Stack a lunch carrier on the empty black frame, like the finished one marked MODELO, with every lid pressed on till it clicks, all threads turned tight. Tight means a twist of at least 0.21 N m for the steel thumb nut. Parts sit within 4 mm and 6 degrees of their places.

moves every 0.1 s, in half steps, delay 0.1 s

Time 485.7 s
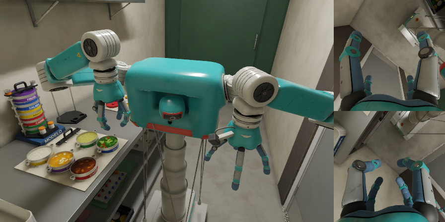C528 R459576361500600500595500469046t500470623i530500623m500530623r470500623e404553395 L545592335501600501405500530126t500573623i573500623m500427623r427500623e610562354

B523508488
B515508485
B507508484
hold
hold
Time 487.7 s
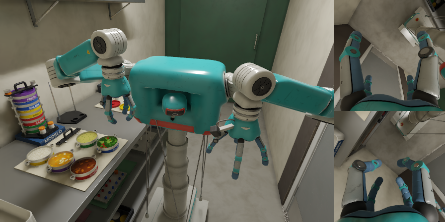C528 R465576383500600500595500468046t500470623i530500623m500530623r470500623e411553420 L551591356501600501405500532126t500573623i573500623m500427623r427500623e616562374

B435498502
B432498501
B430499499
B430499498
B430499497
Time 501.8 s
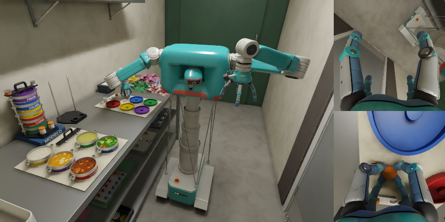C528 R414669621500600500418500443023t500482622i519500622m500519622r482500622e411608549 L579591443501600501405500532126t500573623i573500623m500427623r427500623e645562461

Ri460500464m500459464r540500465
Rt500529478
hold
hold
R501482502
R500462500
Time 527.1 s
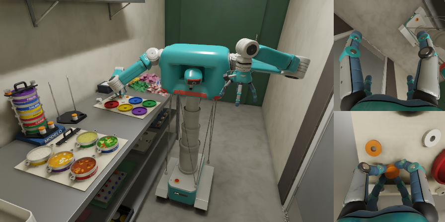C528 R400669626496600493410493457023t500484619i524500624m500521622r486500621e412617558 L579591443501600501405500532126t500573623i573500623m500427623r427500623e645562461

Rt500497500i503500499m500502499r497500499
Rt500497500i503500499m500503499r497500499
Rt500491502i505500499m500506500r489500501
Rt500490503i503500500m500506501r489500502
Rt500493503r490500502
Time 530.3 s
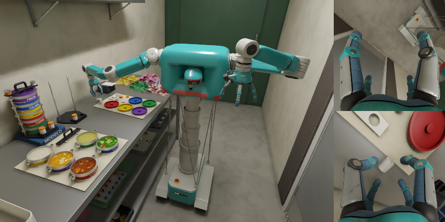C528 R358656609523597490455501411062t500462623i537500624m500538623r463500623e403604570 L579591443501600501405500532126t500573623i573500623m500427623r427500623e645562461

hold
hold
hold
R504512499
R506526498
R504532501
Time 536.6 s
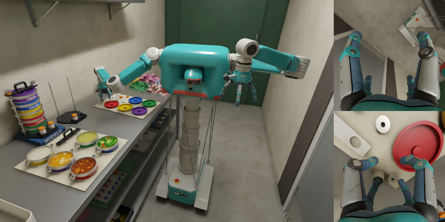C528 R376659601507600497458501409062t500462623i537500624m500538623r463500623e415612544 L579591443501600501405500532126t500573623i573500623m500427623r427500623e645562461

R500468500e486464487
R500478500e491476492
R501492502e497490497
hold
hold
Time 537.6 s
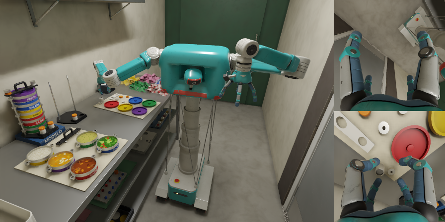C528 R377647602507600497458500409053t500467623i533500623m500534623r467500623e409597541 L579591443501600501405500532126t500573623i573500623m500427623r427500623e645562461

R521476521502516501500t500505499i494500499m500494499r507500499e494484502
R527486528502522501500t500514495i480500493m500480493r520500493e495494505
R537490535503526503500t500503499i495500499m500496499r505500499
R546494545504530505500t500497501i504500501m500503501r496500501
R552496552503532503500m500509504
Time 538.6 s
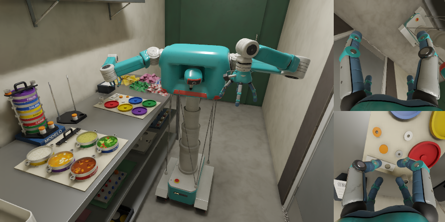C528 R397642621501600500421501438045t500471623i530500623m500529623r471500623e405596549 L579591443501600501405500532126t500573623i573500623m500427623r427500623e645562461

R518530518500510500500
R512546513
R506556507500502500500e511538503
R502548501e515538500
R500534500e508520500
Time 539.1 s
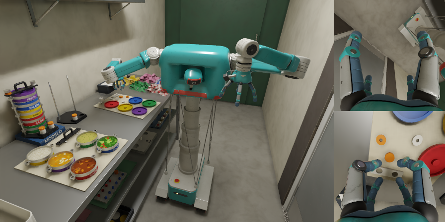C528 R400655624500600501418500443046t500471623i530500623m500530623r471500623e407603552 L579591443501600501405500532126t500573623i573500623m500427623r427500623e645562461

R500516500e504508499
hold
R501498502
hold
R501500502
R502512499
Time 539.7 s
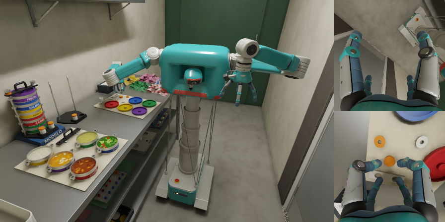C528 R400658624500600501418500443046t500471623i530500623m500530623r471500623e407604552 L579591443501600501405500532126t500573623i573500623m500427623r427500623e645562461

R502526499
R500538500
R500542500
R501536502
R501526502e513526501
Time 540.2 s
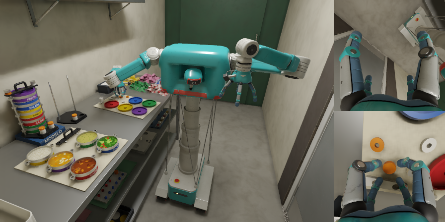C528 R400667624500600501418500443046t500471623i530500623m500530623r471500623e409608552 L579591443501600501405500532126t500573623i573500623m500427623r427500623e645562461

R502514499
hold
hold
Rt500504500i497500500m500496500r504500500
Rt500512500i489500500m500488500r511500500
Rr511500500
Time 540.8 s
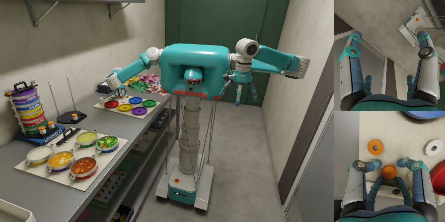C528 R401669624500600501418500443034t500477623i525500623m500524623r476500623e411611552 L579591443501600501405500532126t500573623i573500623m500427623r427500623e645562461

Rt500512500i489500500m500488500r512500500
Rt500503500i490500500m500497500r505500500
Rt500506497i492500496m500489495r509500496
Rt500519488i474500484m500471482r527500483
Rt500529479i462500469m500459467r539500468
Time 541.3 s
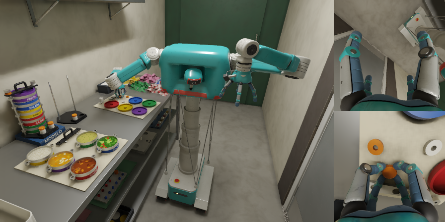C528 R401669624500600501418500443025t500482623i519500623m500520623r480500623e411611552 L579591443501600501405500532126t500573623i573500623m500427623r427500623e645562461

Rt500524484i468500477m500465475r534500476
R501498502t500523486i470500479r533500477
Rt500522487
hold
hold
R501482502
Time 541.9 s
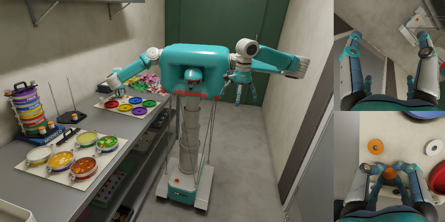C528 R401669624500600501418500443024t500483622i518500622m500520623r481500623e411611552 L579591443501600501405500532126t500573623i573500623m500427623r427500623e645562461

R501464502
R500448500
R498440499
R493448496
R483462492500502500500
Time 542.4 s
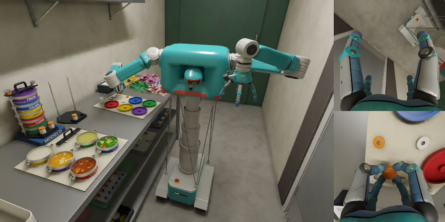C528 R399656623500600501418500443024t500483622i518500622m500520623r481500623e408606551 L579591443501600501405500532126t500573623i573500623m500427623r427500623e645562461

R468478484500504500500
R451490474500506500500
R434498467500508500500
R422500460500510500500i471501480m499465475r533501476
R415500456500510500500
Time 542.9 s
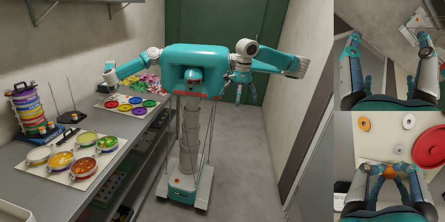C528 R383654615500600501414501450024t500483622i518500622m500520623r481500623e408602547 L579591443501600501405500532126t500573623i573500623m500427623r427500623e645562461

R415500456500510500500
R423498462500510500500t500522487i471501480m499465475r533501476
R434498467499508502500i471501480m499465475r533501476
R452498476499506502500i471501480m499465475r533501476
R469498486500504500500i471501480m499465475r534501476
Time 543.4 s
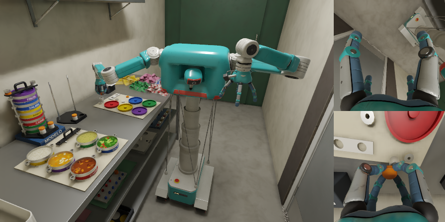C528 R366655606500600501410501456024t500483622i518500622m500520623r481500623e407598546 L579591443501600501405500532126t500573623i573500623m500427623r427500623e645562461

R486498494500502500500i471501480m498465475r534501476
Ri471502480m498465475r534501476
Ri471502480m498465474r534502476
Ri471502480m498465474r534502476
R502500501i471502481m498465475r534502476
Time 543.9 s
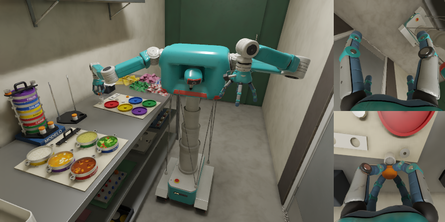C528 R364655605500600501410501457024t500483622i518500622m500520623r481500623e407598547 L579591443501600501405500532126t500573623i573500623m500427623r427500623e645562461

R506510498501500504500i471502481m498465475r534502476
R512520497502500506500i471502481m498465475r534502476
R512522497i471502481m498465475r534502476
R508518498501500502500i471502481m498465475r534502476
R502514501i471502481m498465475r534502476
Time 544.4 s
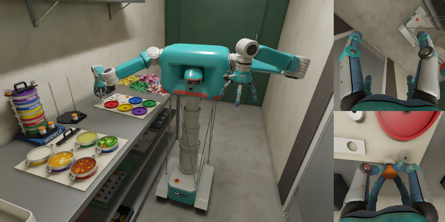C528 R366659605497600502410498457024t500483622i518500622m500520623r481500623e409601544 L579591443501600501405500532126t500573623i573500623m500427623r427500623e645562461

R502514501i471502481m498465475r534502476e500502500
R500518500i471502481m498465475r534502476
R500520500i471502481m498465475r534502476
R500524500t499523485i469502478m498463472r535502473
R500532500t499526483i466502474m498460468r538502469
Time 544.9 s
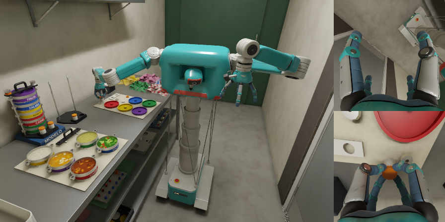C528 R366662605496600503410498457024t500483622i518500622m500520623r481500622e409602545 L580592443500600501405500532126t500573623i573500623m500427623r427500623e645562461

R500530500t500529479i462500468m500458465r540500466
R499526498t500530477i461500466m500457463r541500464
R498512501i461500467
R498496501t500529478
R498484501
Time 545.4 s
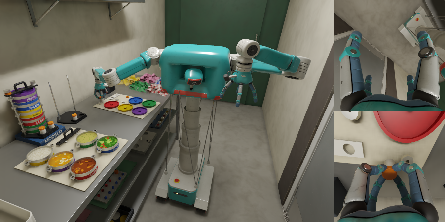C528 R366662605497600502410498457023t500483621i517500621m500520623r481500622e409602545 L579592443501600501405500532126t500573623i573500623m500427623r427500623e645562461

R500474500
R502476501t500525483i466500475m500461471r537500472
Rt500521487i471500481m500466477r533500478
hold
R500498500t500522487i470500480
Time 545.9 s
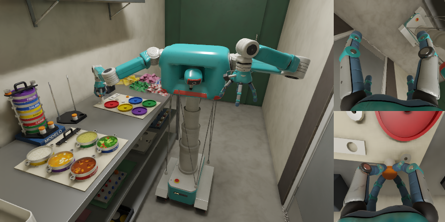C528 R366659605497600502410498456024t500483622i518500621m500520623r480500623e409600544 L579591443501600501405500532126t500573623i573500623m500427623r427500623e645562461

hold
hold
hold
R501480502
R500458500
R499440496
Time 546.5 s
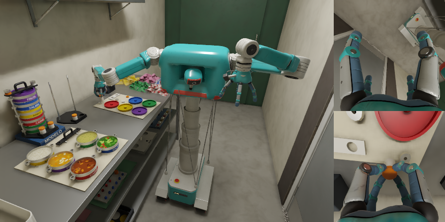C528 R366656605497600502410498456024t500483622i518500621m500520623r480500623e409598544 L579591443501600501405500532126t500573623i573500623m500427623r427500623e645562461

R497432490
R493440475e499464482
R486458458
R479478435
R472490416500502500500
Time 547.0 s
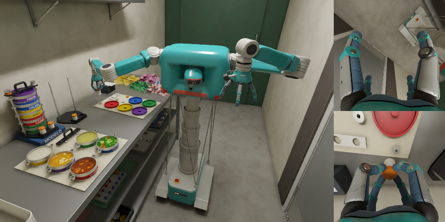C528 R363642597497600502410498457024t500483622i518500621m500520623r480500623e410591537 L579591443501600501405500532126t500573623i573500623m500427623r427500623e645562461

R468496403
R467498399
R465498398
R465498398501500502500
R467498399e518488474
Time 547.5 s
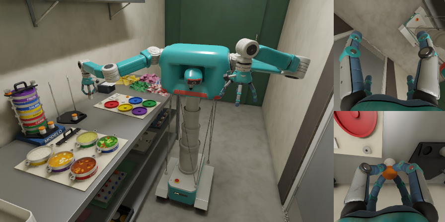C528 R354642570497600503410498457024t500483622i518500621m500520623r480500623e416589527 L579591443501600501405500532126t500573623i573500623m500427623r427500623e645562461

R468498401e512486482
R472504416499502502500e505494490
R477514434e503502497
R485530456
R491544476
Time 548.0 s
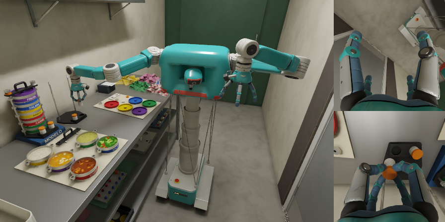C528 R346646547495600503409497458024t500483622i518500621m500520623r480500623e418589525 L579591443501600501405500532126t500573623i573500623m500427623r427500623e645561461

R495544489
R498534499
R501518502
hold
hold
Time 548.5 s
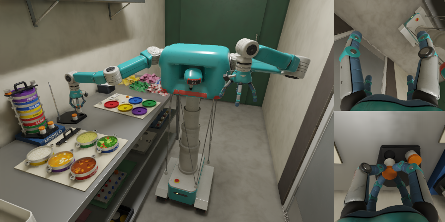C528 R345654545495600503409497458024t500483622i518500621m500520623r480500623e418593526 L579591443501600501405500532126t500573623i573500623m500427623r427500623e645561461

Rr533499476
R502498501
R508506498
R513516494502500499500
R513520496
R510516497
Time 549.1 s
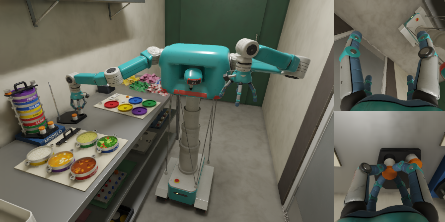C528 R347658544496600504409498458024t500483622i518500621m500520623r480500623e420595525 L579591443501600501405500532126t500573623i573500623m500427623r427500623e645561461

R504514501
R501514502
R501514502
R501514502
R502508499
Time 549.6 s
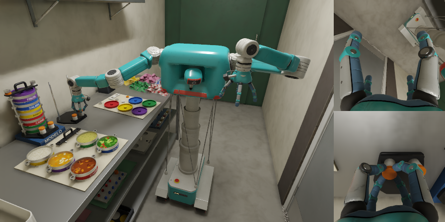C528 R347662544495600504409497458024t500483622i518500621m500520623r480500623e420598526 L579591443501600501405500532126t500573623i573500623m500427623r427500623e645561461

hold
Rt500525484i467499476m500463473r537499472
Rt500522486i470499479m500466477r533499476
Rt500517491i476499486m500473485r527499484
Rt500506497i491500496m500490496r510500496
Rt500499500i501500500m500501500r499500500
Rt500498500i502500500m500502500r498500500
Rt500497500i503500500m500503500r497500500
Rt500496500i503500500m500503500r497500500
Rt500492501i508500501m500506500r493500500
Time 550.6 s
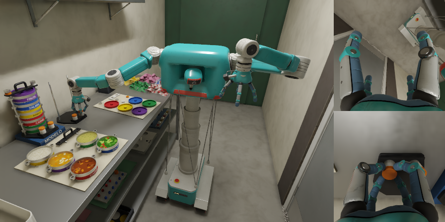C528 R348662544496600504409498458033t500478622i522500622m500524623r476500623e420598526 L579591443501600501405500532126t500573623i573500623m500427623r427500623e645561461

Rr494500500
Rr496500500
hold
R499496502t500496500i504500501m500503500r497500500
R499490502t500488500i512500501m500511500r489500500
R501482502t500480500i520500500m500519500r481500500
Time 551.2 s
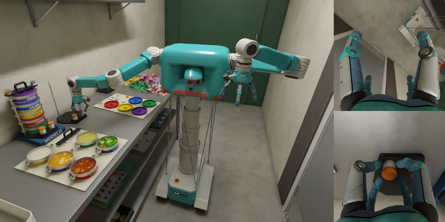C528 R347662544496600504409498458046t500471623i529500623m500530623r470500623e420597526 L579591443501600501405500532126t500573623i573500623m500427623r427500623e645561461

R502464501t500475500i526500500m500525500r474500500
R502448501t500473500i529500500m500528500r471500500e500470485
R501434502t500475500i529500499m500529499r471500499e500462485
R501430498i520500499m500520499e502460485
R505440490t500491500
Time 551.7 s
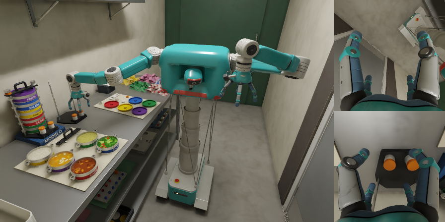C528 R348650544495600504409497458118t500434624i566500624m500566624r434500624e420589522 L579591443501600501405500532126t500573623i573500623m500427623r427500623e645562461

R512458478t500495499
R523476456
R532488439
R542494421499500498500
R548498412
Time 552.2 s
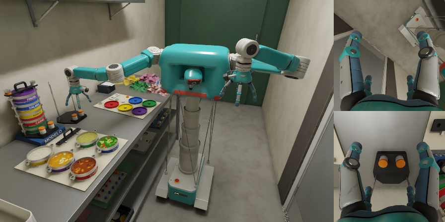C528 R353642532496600503409498458126t500427623i573500623m500573623r427500623e428586514 L579591443501600501405500532126t500573623i573500623m500427623r427500623e645562461

R548498407499500498500t500501500
R548498407
R550498407498498499500
R550498407e542490473
R548498407499500498500e538488479
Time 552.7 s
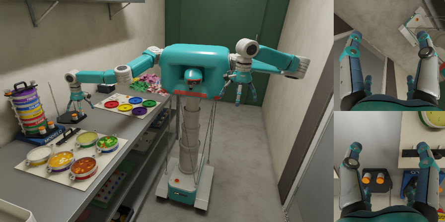C528 R368642504497600502410499457126t500428623i573500623m500573623r427500623e442585505 L579591443501600501405500532126t500573623i573500623m500427623r427500623e645562461

R549498409499500498500
R550498407
R549498409498500499500
R543500419
R536506429499498498500
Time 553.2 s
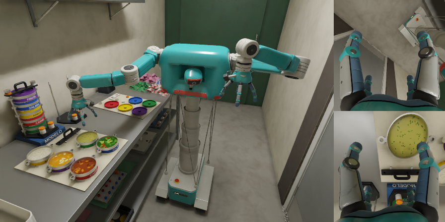C528 R380643479498600502409499458126t500428623i573500623m500573623r427500623e450584501 L579591443501600501405500532126t500573623i573500623m500427623r427500623e645562461

R527520449499498498500
R518534468498500499500
R510536485
R503530495
R500516500
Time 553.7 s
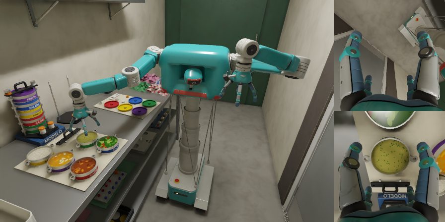C528 R385651470499600501410500457126t500428623i573500623m500573623r427500623e449588502 L579591443501600501405500532126t500573623i573500623m500427623r427500623e645562461

hold
R501498502
hold
R501498502
R501508502
R501522502
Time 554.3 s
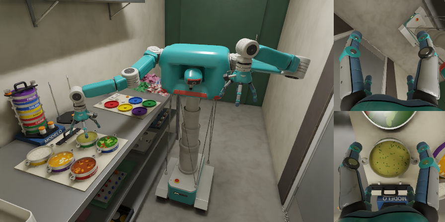C528 R384652470499600501410500457126t500428623i573500623m500573623r427500623e449589503 L579591443501600501405500532126t500573623i573500623m500427623r427500623e645562461

R500534500
R498542501
R499542502e486518510
R501538502e488514510
R501530502
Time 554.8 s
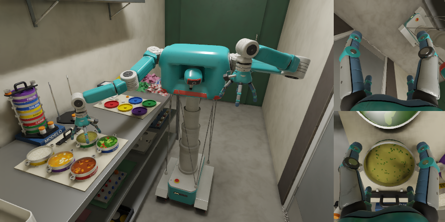C528 R384663470499600501410500457126t500428623i573500623m500573623r427500623e446594505 L579591443501600501405500532126t500573623i573500623m500427623r427500623e645562461

R501522502
R501510502
hold
hold
Rt500509500i491500500m500492500r509500500
Rt500513500i488500500m500488500r513500500
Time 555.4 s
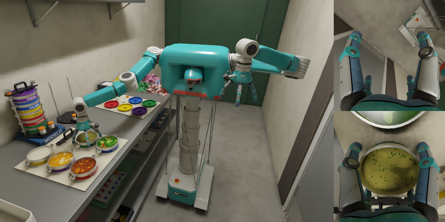C528 R384667470499600501410500457126t500429623i571500623m500571624r428500623e445596506 L579591443501600501405500532126t500573623i573500623m500427623r427500623e645562461

Rt500512500i488500500m500489500r512500500
Rt500507500m500493500
Rt500506503i487500503m500488503r513500503
R501496502t500521503i465500501m500465501r536500501
Rt500536499i445500492m500445492r555500492
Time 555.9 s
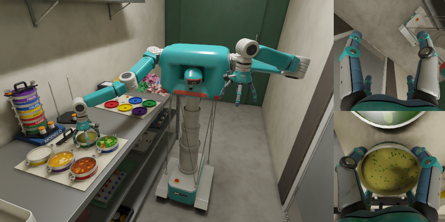C528 R384667470499600501410500457108t500439624i561500624m500561624r439500624e445596506 L579591443501600501405500532126t500573623i573500623m500427623r427500623e645562461

Rt500537498i444500490m500445491r556500490
hold
Rm500445491
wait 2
R501480502
R501458502
R498432507
R495414518
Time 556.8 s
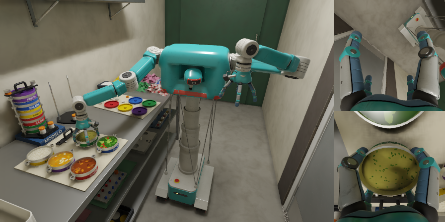C528 R384662470499600501410500457108t500440624i560500624m500561624r439500624e447592504 L579591443501600501405500532126t500573623i573500623m500427623r427500623e645562461

R485410535500496500500
R476418555500494500500e507456488
R472426568500492500500
R470428575500492500500
R466428578500492500500
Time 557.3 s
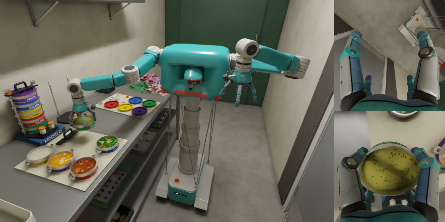C528 R378639485499600501412500452108t500440624i560500624m500561624r439500624e449582501 L579591443501600501405500532126t500573623i573500623m500427623r427500623e645562461

R465428581500492500500
R467428580500492500500
R469430580502492499500
R467430580502492501500e465462514
R467428580500492500500
